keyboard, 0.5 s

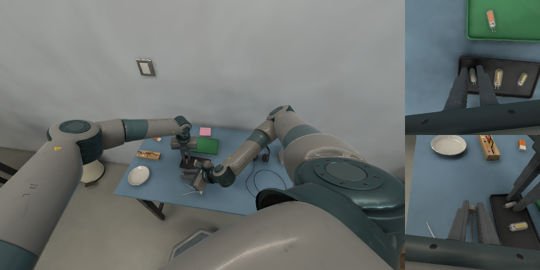R -95 659 316, -69 65 32, 42 0 91, 16. L -91 672 423, 0 100 -2, 100 0 4, 18. Camera 695, 0 74 67, 100 0 0

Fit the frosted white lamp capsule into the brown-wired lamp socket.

R> x8 L> f1 x6
